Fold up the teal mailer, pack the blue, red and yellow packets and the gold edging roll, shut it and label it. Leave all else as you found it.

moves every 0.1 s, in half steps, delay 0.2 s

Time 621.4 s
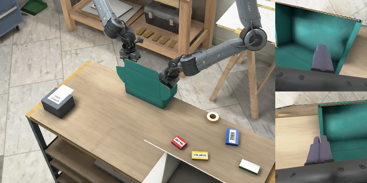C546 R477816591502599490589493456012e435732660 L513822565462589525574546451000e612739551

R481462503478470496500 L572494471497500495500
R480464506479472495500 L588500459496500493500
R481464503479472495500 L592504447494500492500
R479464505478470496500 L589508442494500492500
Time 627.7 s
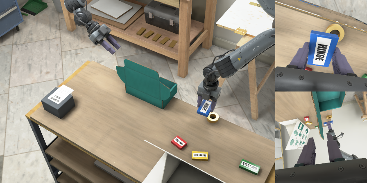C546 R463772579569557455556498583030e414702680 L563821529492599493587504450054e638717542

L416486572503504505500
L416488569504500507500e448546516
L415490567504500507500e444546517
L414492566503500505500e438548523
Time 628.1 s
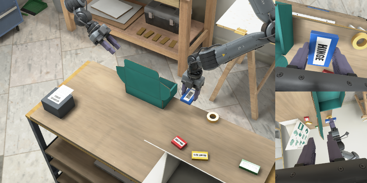C546 R463772579569557455556498583030e414702680 L545818545488599495583507444054e630727546

L412496567503500505500e434546528
L409498562504500507500e430542528
L411500561504500507500e428538529
L411500561503500505500e427532528
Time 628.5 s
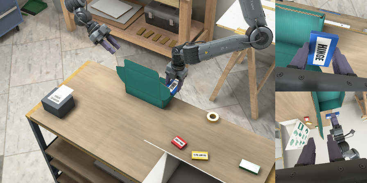C546 R463772579569557455556498583030e414702680 L526817560484599498582513444054e617737551

L409502562503500505500e426526526
L411502558503500505500e428520525
L419504555503500505500e433514522
L439514542501500502500e444508514
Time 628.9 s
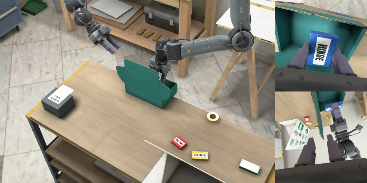C546 R463772579569557455556498583030e414702680 L506817574480598501581517445054e600745557

L460530527498500497500
L482554512492500488500
L493572504489500483500
L498568501490500485500
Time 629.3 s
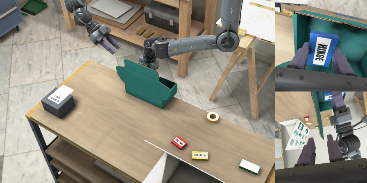C546 R463772579569557455556498583030e414702680 L494823582481598500582516445054e587747561

L499554498489500488500
L502542499492500491500
L500530500496500493500
L502516499
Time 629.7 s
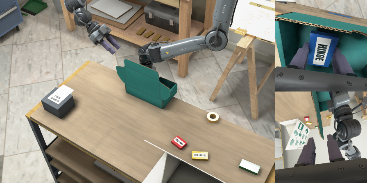C546 R463772579569557455556498583030e414702680 L494837582492599492583502444054e576747563

L500504500
hold
hold
L500500500500500500513
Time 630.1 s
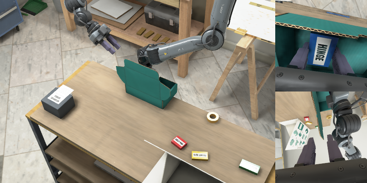C546 R463772579569557455556498583030e414702680 L494840582494599491583500444054e573746564

hold
hold
hold
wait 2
L500496500
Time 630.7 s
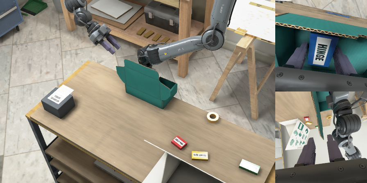C546 R463772579569557455556498583030e414702680 L494840582494599491583500444067e573746564

L500474500503500505500e518500488
L501448502508500512500e539502483
L502424499511500517500e557504488
L501412502513500520500e563504496
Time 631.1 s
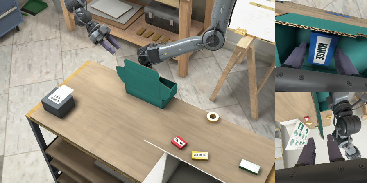C546 R463772580569557455556498583030e414702680 L494837582493599492583502444067e574746563

L507424496511500517500e554502497
L514448488508500512500
L533472478
L554490466499500498500
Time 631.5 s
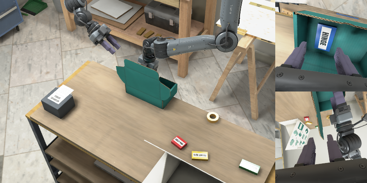C546 R463772579569557455556498583030e414702680 L495820581480598501582517445067e587747561

L572498453497500495500
L581498445497500495500e564482481
L586498442497500495500e567476474
L586500442497500495500e567472474
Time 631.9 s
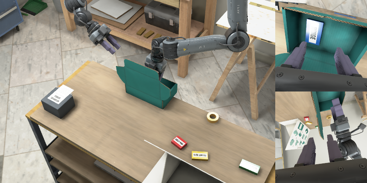C546 R463772579569557455556498583030e414702680 L505816574479598501581518445067e598746559

L586502442497500492500e567470474
L586502442496500493500e564464473
L585504440497500495500e564458473
L583508437497500495500e561456476
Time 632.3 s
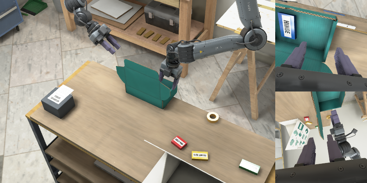C546 R463772579569557455556498583030e414702680 L524816561483599498582513444067e613740553

L580510436497500495500e555456477
L575512437497500495517e549456479
L560512440497500495500e533464480
L540512441497500495500
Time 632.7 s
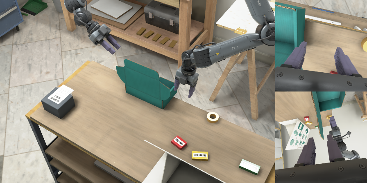C546 R463772579569557455556498583030e414702680 L543818548487599496582508444067e627730547

L511514434498504497500
L487514427499510498500
L467516416499512498500
L458518413498512497500
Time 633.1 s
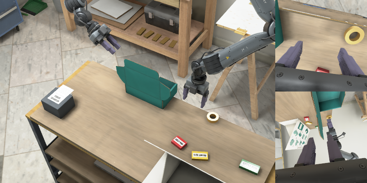C546 R463772579569557455556498583030e414702680 L552821534490599494582504443084e631725543

L454518408498512497500
L454518408496512498500
L456518407496512498500
L458518413498512497500
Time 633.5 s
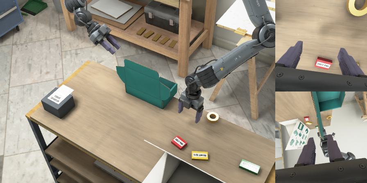C546 R463772579569557455556498583030e414702680 L543825515491599494576502435084e618728538

L464514425499510498500
L473510443497508499500
L487506470
L494502492
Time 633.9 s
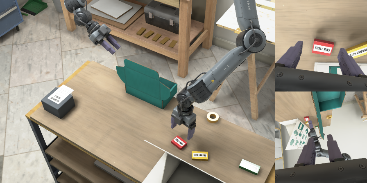C546 R463772579569557455556498583030e414702680 L534828496492599493570501429084e601729532

hold
L502500499
L502502499
L500516500
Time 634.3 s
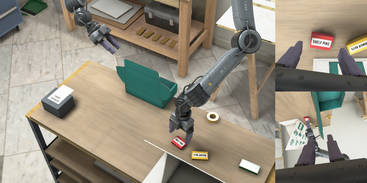C546 R463772579569557455556498583030e414702680 L532829492492599492569500427084e598728531

L499530498
L500536500
L499536498
L500534500
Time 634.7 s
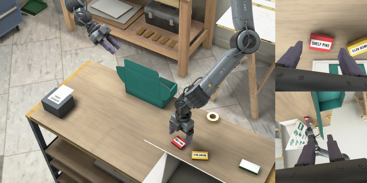C546 R463772579569557455556498583030e414702680 L532833492492599492569500427084e596729531

L498528501
L500516500
L500506500
hold
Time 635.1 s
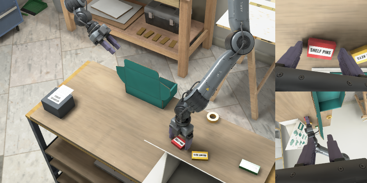C546 R463772579569557455556498583030e414702680 L532840492492599492569500427084e592731533

L500500500500500500472
hold
hold
hold
hold
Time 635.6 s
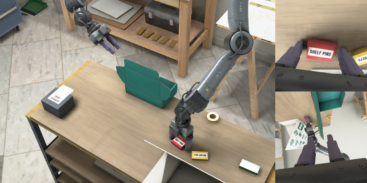C546 R463772579569557455556498583030e414702680 L532841492492599492569500428084e591731533

hold
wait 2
L500496500
L501478502
L502458499e524486486
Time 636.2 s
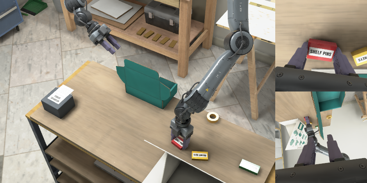C546 R463772579569557455556498583030e414702680 L532841492492599492569500428059e591731533

L501448497
L499450498
L501470502
hold
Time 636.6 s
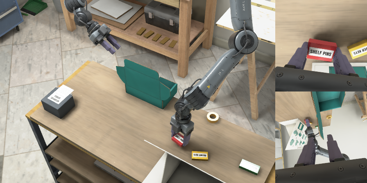C546 R463772579569557455556498583030e414702680 L532833491492599492569499427059e596729531

hold
hold
L509496523502498499500
L521490549503494501500
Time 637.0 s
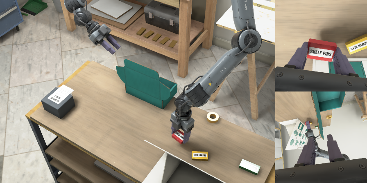C546 R463772579569557455556498583030e414702680 L532829492492599492569500427059e598728530

L537488572501490502500
L543484584501488502500
L543482592502488503500
L543482592502488503500
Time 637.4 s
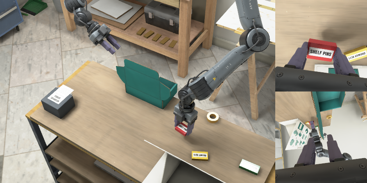C546 R463772579569557455556498583030e414702680 L538827503492599492573500431059e606729533

L545482591504488502500
L542482590504488502500e562484523
L536484585502488503500e554482519
L526486577501490502500
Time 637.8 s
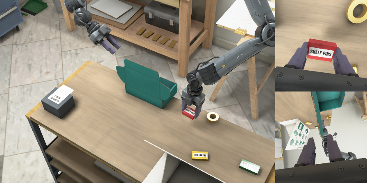C546 R463772579569557455556498583030e414702680 L547822523491599494579503439059e623728540

L500488568502494503500
L473488560503496505500
L447490560506498505500
L429490563506500505500
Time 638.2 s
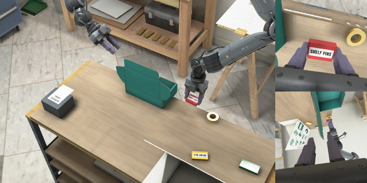C546 R463772579569557455556498583030e414702680 L550819540489599494583506444059e632725545

L420490564504500507500
L419492562504500507500
L418498561506502508500
L416502557506500508500e442532518
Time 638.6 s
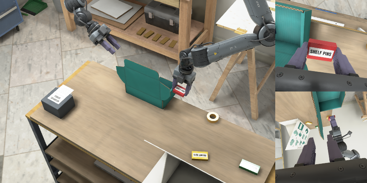C546 R463772579569557455556498583030e414702680 L535817554484599498583512445059e624733549

L422504553504500507500
L431508544503500505500
L452522533500500500500
L470538520496500493500
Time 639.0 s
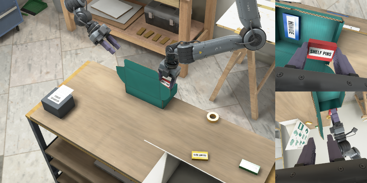C546 R463772579569557455556498583030e414702680 L517818566479598502581518445059e611741554

L486558507491500487500
L494570502489500483500
L500564500488500486500
L503548501490500490500
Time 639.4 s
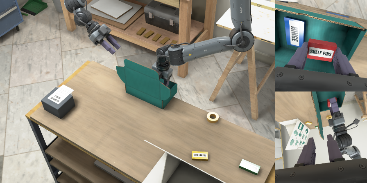C546 R463772579569557455556498583030e414702680 L511828569486599497583510445059e601745557

L502536499494500492500
L500528500497500495500
L500516500
hold
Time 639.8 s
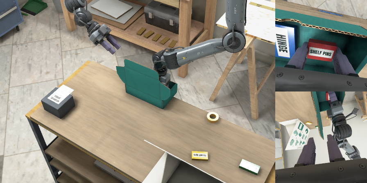C546 R463772579569557455556498583030e414702680 L512838569494599491583500444059e593746558

hold
hold
L500500500500500500513
hold
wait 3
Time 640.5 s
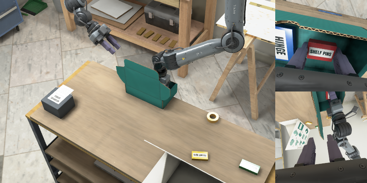C546 R463772579569557455556498583030e414702680 L512840569494599491583500444059e592746558

hold
L500496500
L500474500503500505500e516496492
L500448500508500512500
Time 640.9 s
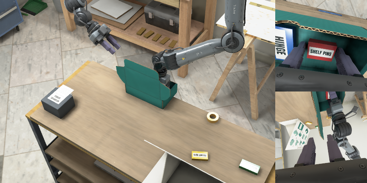C546 R463772579569557455556498583030e414702680 L512840569494599491583500444072e592746558

L502424499511500517500
L503412501513500520500
L507424496511500517500
L515448490507500510500e535490495
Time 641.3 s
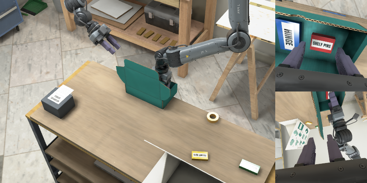C546 R463772579569557455556498583030e414702680 L512829569486599496583509444072e599745557

L533472478e535486488
L556488465501500497500e542482484
L574498452497500492500e550474481
L581500445494500492500e557466478
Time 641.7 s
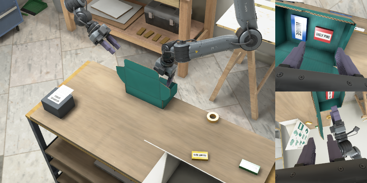C546 R463772579569557455556498583030e414702680 L515817567478597501581519445072e609742556

L585502440496500493500e561462476
L585506437496500493500e558460475
L582510435494500492500e552458477
L580512436494500492522e546456479
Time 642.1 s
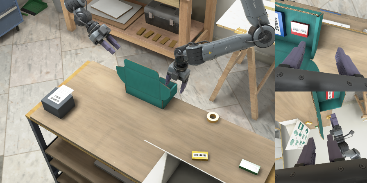C546 R463772579569557455556498583030e414702680 L533817555483599499582513445072e622735551

L572512434496500493500
L559512431496498493500
L536514422493490497500
L515514412490482500500
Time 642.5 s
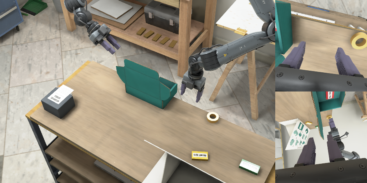C546 R463772579569557455556498583030e414702680 L550819541488599495583507444072e632726546

L504514403488478501500
L496514399487478502500
L495514397488478503500
L497516396488478503500
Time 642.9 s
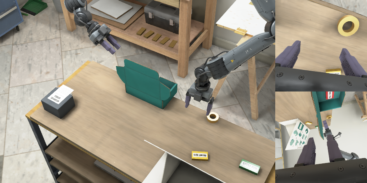C546 R463772579569557455556498583030e414702680 L555822522491599487589502454094e632724544

L497514396487476502500
L496514399488476501500e460510481
L496514399488478501500e458508478
L496514399487478502500e456508482
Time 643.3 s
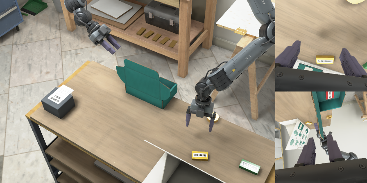C546 R463772579569557455556498583030e414702680 L554825499492597477595501470094e626726541

L499512416489482502500
L498508436491486501500
L500504464
hold
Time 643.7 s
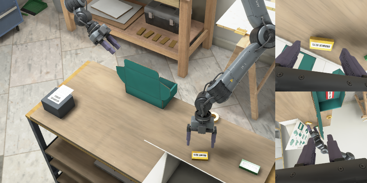C546 R463772579569557455556498583030e414702680 L554828478495595468599500485094e617728537

hold
hold
L499516503500496500500
L498530504500492500500
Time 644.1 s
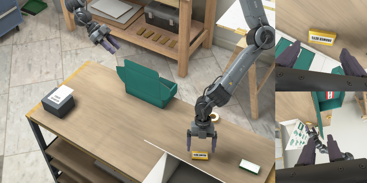C546 R463772579569557455556498583030e414702680 L554829473496594466599500488094e614729536

L496536505500494500500
L498534501
L500532500
L498528501
